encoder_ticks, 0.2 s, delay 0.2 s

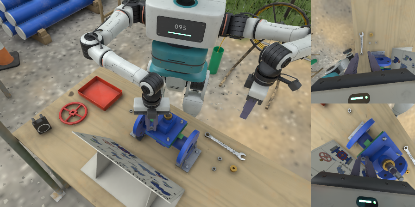R joints 91 15 -90 81 -89 90 -128, 492 -33 168, 0 1 -100, -26 97 1, 16. L joints 123 60 -104 105 -71 100 -61, 420 308 303, 0 0 -100, 96 -27 0, 36. Torso joints 353. Base. Camera 991 87 962, -61 -13 -78, -24 97 3
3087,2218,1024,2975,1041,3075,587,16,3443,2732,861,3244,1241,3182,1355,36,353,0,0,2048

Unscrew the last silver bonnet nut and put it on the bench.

3088,2218,1023,2975,1041,3076,593,31,3443,2732,861,3245,1241,3182,1355,36,353,0,0,2048
